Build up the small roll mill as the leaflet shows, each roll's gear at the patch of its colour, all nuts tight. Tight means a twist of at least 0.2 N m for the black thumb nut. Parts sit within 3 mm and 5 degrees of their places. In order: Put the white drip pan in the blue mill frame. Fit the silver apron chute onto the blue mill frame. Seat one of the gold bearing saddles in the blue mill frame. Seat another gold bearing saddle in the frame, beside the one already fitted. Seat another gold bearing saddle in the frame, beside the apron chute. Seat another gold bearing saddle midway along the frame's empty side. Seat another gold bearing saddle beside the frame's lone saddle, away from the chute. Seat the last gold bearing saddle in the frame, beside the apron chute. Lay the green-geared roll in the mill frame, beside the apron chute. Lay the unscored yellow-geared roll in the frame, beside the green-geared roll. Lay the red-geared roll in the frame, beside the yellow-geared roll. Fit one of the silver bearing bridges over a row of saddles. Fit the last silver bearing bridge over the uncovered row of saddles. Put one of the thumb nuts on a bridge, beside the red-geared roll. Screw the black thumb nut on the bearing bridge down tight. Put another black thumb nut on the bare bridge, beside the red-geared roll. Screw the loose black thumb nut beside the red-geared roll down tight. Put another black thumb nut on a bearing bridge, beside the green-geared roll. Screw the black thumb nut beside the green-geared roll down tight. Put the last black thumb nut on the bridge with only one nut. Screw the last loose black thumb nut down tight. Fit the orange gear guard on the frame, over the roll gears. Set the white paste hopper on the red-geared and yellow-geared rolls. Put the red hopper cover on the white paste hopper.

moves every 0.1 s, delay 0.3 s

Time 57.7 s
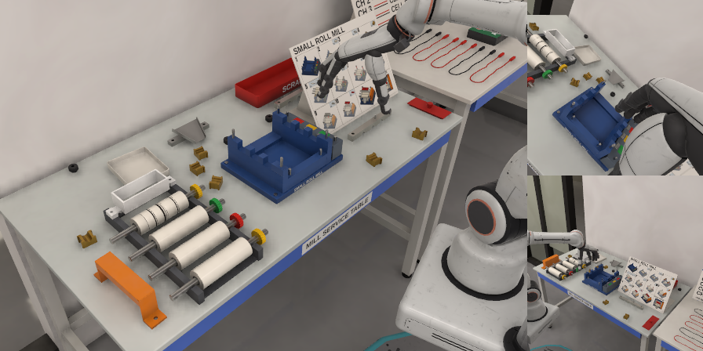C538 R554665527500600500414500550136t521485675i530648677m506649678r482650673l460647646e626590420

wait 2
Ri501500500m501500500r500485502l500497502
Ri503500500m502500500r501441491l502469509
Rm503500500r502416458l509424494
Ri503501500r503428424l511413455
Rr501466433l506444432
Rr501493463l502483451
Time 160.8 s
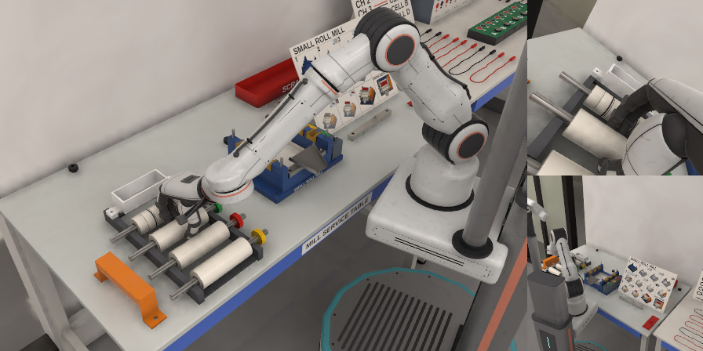C538 R448729482488599512430484570044t521534676i533599678m509600677r486557590l470556581e559609486

R502499501r500501496l500501497
R501496501r499501496l500501497
R501492501
R501488501r499501496l500501497
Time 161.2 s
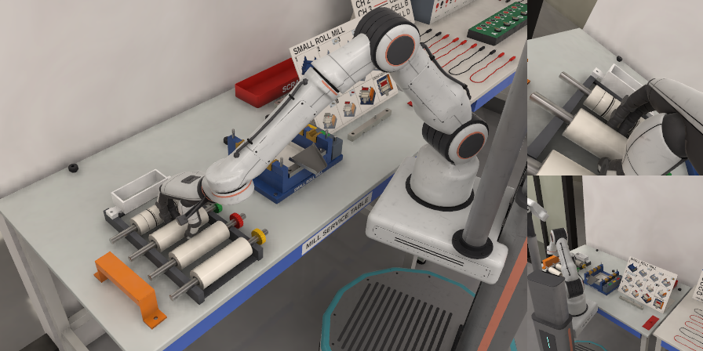C538 R448729482488599512430483570044t521535676i533599678m509599677r486557586l470557577e559609486

R500482501500500501500
R500475500
R501469500t503530492r500502498l500501499
R502468501
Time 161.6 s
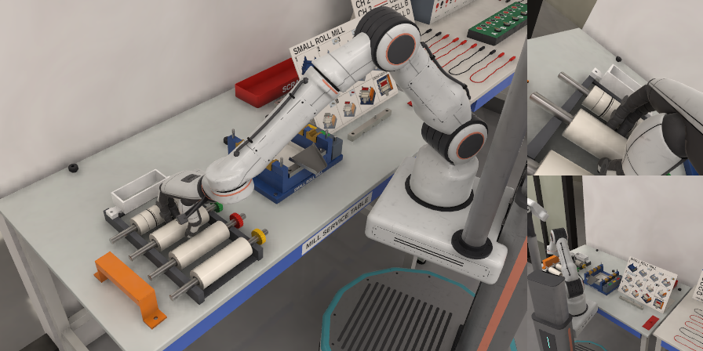C538 R448727483488599512430483569044t521534676i533599678m509599678r486558581l469558574e560608487

R504471503
R507476506499500499500
R511481510
R515484514498500498500
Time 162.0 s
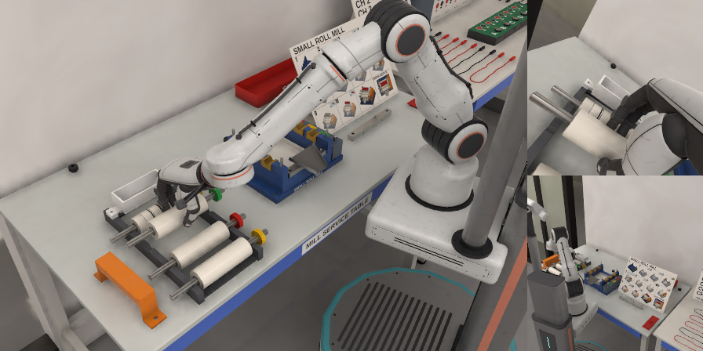C538 R449716483488598512430483569044t521534677i533598678m509599678r486560580l469559573e565603489

R519485518498500498500
R522485521498500498500
R526484523497500497500
R529483527496500496500
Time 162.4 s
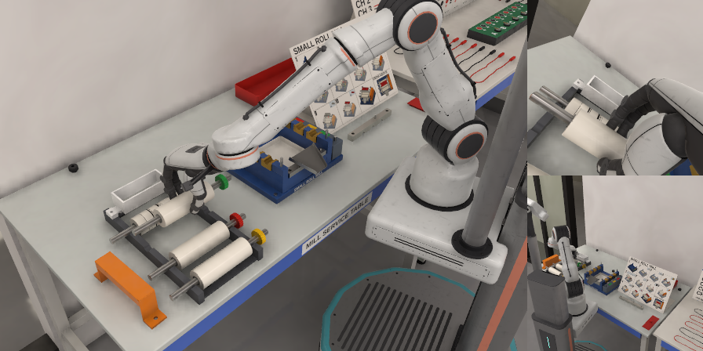C538 R454711489490599510430486570044t521534677i533598678m509598678r486560580l469559573e572599493

R532482530496500496500
R534481533496500495500
R536482534496501495500
R538483536496501495500
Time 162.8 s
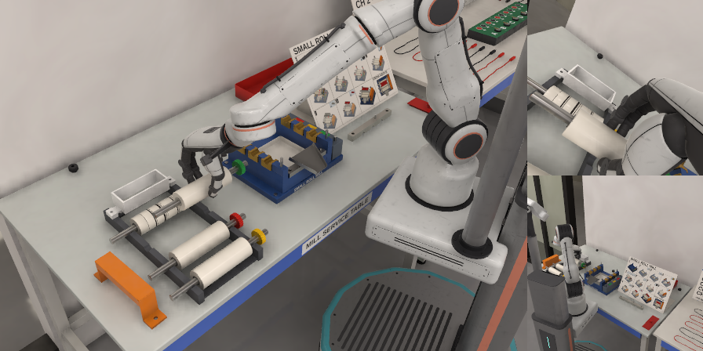C538 R467706500495600504429493570043t521534677i533599678m509598678r486560580l469559573e585592500

R539486536496500494500
R539487537496500494500
R539488538496500494500
R538489537496500495500
